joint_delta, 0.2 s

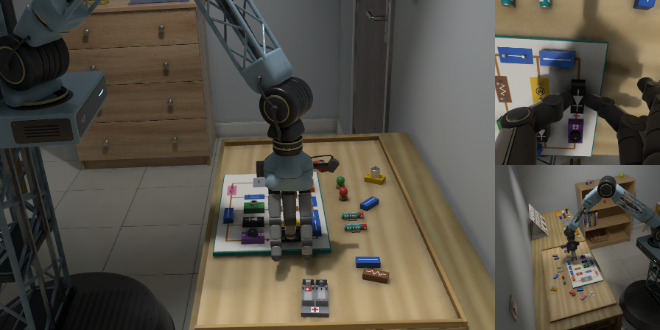R joints 28 45 -3 100 3 35 61, 654 -337 58, 0 0 -100, -5 -100 0, 15, tips 0 -20 176, 30 95 176, 0 19 177, -30 108 170. Torso joints 487. Base. Camera 578 -1379 708, -1 90 -43, 100 -2 -6

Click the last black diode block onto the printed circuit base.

R500504500499500497500485t500511496i500500500m500483493r500500500 B500500500
